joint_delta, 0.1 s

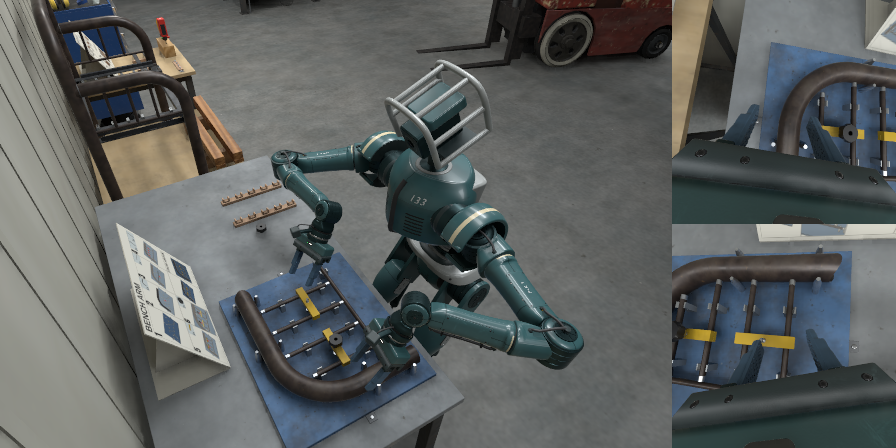R joints 84 31 -85 125 -127 86 77, 439 -38 114, 55 17 -82, 29 -96 -1, 60. L joints 70 82 -62 126 -108 72 40, 454 329 151, 55 -7 -83, -10 -100 1, 68. Torso joints 364. Base. Camera 766 785 1100, -35 -66 -67, -87 49 -1

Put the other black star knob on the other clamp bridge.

R502590495548502513533500 L501499501500501503500500 T499 B500500500
